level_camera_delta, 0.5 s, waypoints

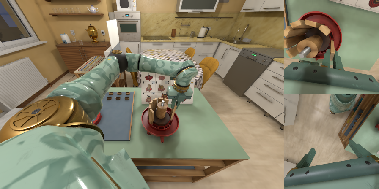R 413 185 -91, 0 100 0, -65 0 76, 110. L 181 388 363, 0 100 0, 100 0 -3, 11. Base. Head 50 40. Camera 563, 0 64 77, 100 0 0

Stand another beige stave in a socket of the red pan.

L500520499500501500489 B500500500
